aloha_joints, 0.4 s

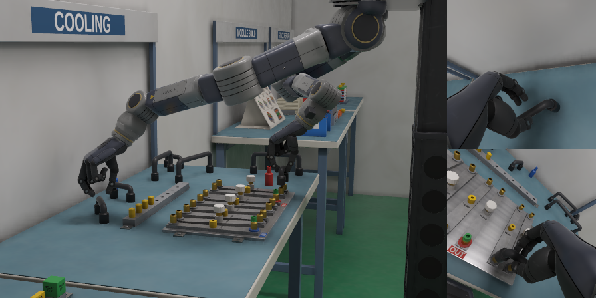R joints 17 55 -122 121 11 -102 114, 287 -21 90, 0 0 -100, 100 0 0, 12, tips 15 33 124, 24 60 125, 6 60 125, -10 42 57, -22 41 52. L joints 26 68 -89 42 38 -55 69, 696 297 72, 0 0 -100, -82 -57 0, 26, tips 15 -26 124, 24 -67 125, 6 -67 125, -10 -40 66, -22 -39 59. Torso joints 672. Base. Camera -1 1626 440, 27 -95 -18, -96 -27 0
[0.453, 1.183, -1.558, 0.727, 0.669, -0.965, 1.199, 0.27, 0.015, -0.026, 0.124, 0.024, -0.067, 0.125, 0.006, -0.067, 0.125, -0.010, -0.040, 0.066, -0.022, -0.039, 0.059, 0.289, 0.957, -2.130, 2.104, 0.188, -1.778, 1.995, 0.13, 0.015, 0.033, 0.124, 0.024, 0.060, 0.125, 0.006, 0.060, 0.125, -0.010, 0.042, 0.057, -0.022, 0.041, 0.052, 0.672, 0.000, 0.000, 0.000]

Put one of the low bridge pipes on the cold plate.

[0.452, 1.183, -1.557, 0.727, 0.670, -0.966, 1.198, 0.27, 0.015, -0.026, 0.124, 0.023, -0.068, 0.125, 0.006, -0.067, 0.125, -0.010, -0.040, 0.066, -0.021, -0.039, 0.059, 0.284, 0.959, -2.150, 2.098, 0.172, -1.771, 1.996, 0.00, 0.015, 0.039, 0.123, 0.023, 0.056, 0.124, 0.007, 0.056, 0.124, -0.010, 0.043, 0.057, -0.021, 0.040, 0.052, 0.672, 0.000, 0.000, 0.000]
